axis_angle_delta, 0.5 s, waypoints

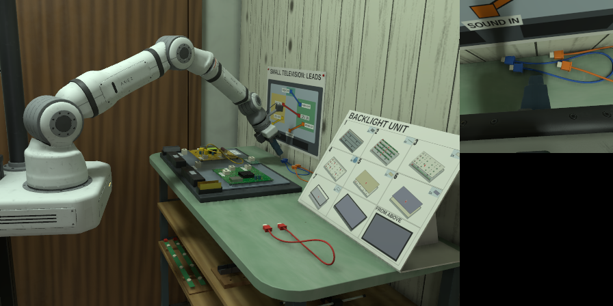R 755 426 54, 56 13 -82, 22 -98 0, 0. Base. Camera 330 -1092 426, 15 96 -24, 99 -15 2

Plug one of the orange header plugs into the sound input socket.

position: 1.6 2.0 -0.6; rotation: -0.49 -0.51 0.71 0.7
base: 0.0 0.0 0.0
